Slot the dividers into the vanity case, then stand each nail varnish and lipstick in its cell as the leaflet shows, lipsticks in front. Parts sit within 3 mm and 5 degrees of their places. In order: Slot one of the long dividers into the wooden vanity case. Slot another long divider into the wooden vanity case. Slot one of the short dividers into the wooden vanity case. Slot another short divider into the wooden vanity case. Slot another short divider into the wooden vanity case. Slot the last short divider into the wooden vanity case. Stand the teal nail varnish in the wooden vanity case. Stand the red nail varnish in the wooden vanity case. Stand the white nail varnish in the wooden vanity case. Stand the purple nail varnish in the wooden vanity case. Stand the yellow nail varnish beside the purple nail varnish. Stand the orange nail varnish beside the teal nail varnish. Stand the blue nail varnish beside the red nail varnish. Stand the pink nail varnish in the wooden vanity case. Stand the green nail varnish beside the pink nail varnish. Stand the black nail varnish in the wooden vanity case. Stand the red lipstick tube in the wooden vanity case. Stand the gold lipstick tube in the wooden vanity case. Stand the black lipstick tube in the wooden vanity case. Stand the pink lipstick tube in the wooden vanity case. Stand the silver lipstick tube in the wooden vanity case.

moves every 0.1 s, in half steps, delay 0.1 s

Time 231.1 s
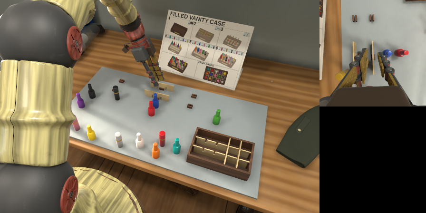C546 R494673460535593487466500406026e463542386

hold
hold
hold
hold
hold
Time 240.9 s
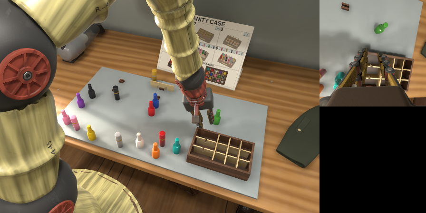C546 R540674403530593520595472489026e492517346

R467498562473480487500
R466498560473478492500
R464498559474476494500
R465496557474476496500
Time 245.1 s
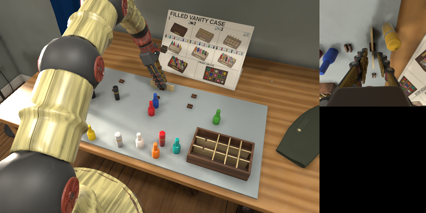C546 R500690476536593487535500594026e466564399

R500496496
hold
hold
hold
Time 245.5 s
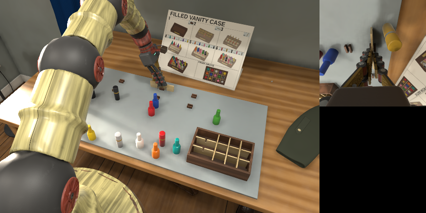C546 R500690476536593487535500594004e466564399

R501484498
R501470498
R501454496
R503442493
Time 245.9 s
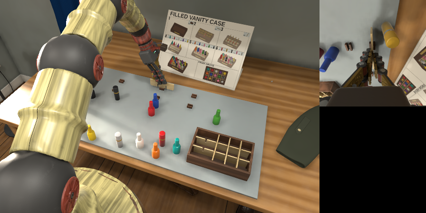C546 R500686476536593487535500594003e466562399

R508422480
R515408467498502499500
R520422454498510499500
R524448449497520501500
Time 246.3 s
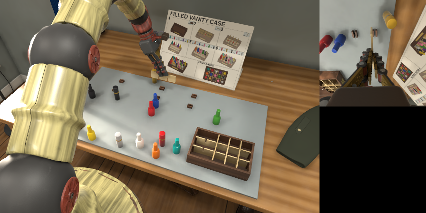C546 R502670472536592487535499594003e467548394

R524474451497530501500
R521486457500536500500
R524494445500540500500
R531492433500540500500
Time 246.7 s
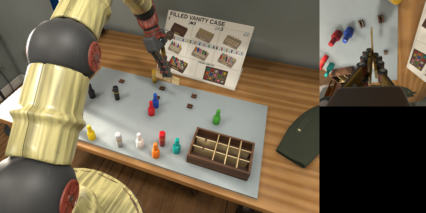C546 R507666462532592479555500583003e470541391

R535494423499538502500
R535494421499538502500
R535496421498540499500
R535498421498540499500
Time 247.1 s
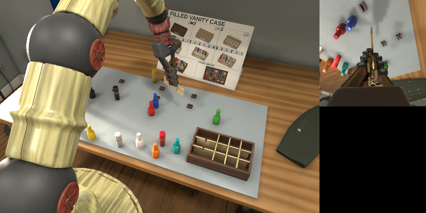C546 R514665446524593471577500564003e477535386

R535498421498538499500
R535496423500538500500
R535496421500538500500
R535496421499538502500
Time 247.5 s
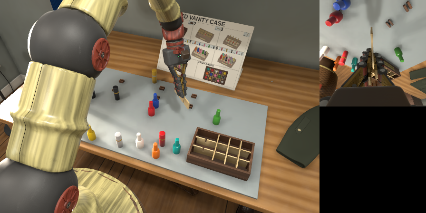C546 R521665430515593465592500539003e484530381

R535496421499538502500
R535496423500540500500
R535496423498538499500
R535496423498538499500
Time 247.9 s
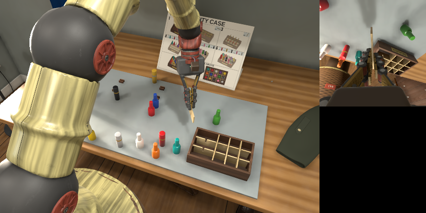C546 R528665414504593463599500511003e493526373

R535498421499538502500
R535498423500538500500
R531498433500538500500
R524500445500536500500
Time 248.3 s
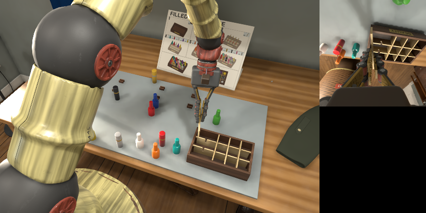C546 R536666398493593463599500483003e501523365

R522516451498528499500
R519534452498518499500
R513544467498510499500
R506538485
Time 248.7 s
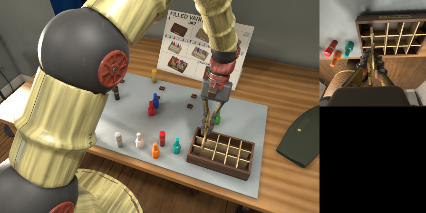C546 R540671387486592464594500465003e509524361

R500522496
Re512502513
hold
Re513498511
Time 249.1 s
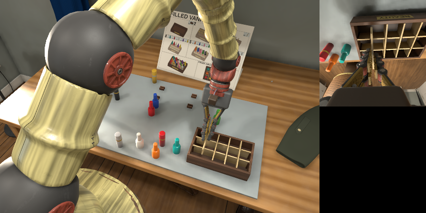C546 R541675387486592464593500464003e511527362

hold
hold
hold
R497498501502500501500
hold
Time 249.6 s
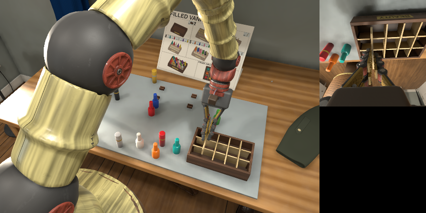C546 R541675387486592464593500464003e511527362

hold
hold
R498500495500498500500
R496506494
R495510496
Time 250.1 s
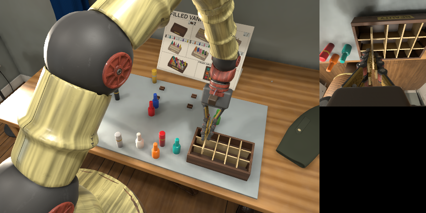C546 R541676387486593465594500465003e511527362

R497512497
R498518499
R498522499
R498526499
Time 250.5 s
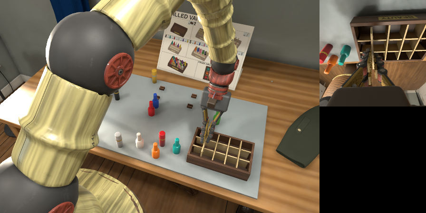C546 R540679386486592464594500465003e512529363

R499526497
R499522497
R499514497
R499506497
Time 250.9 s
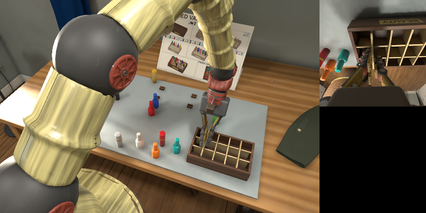C546 R540685386486592464594501465003e513534364

hold
R498498499
hold
R498498499500500500510
R499496497500500500507
hold
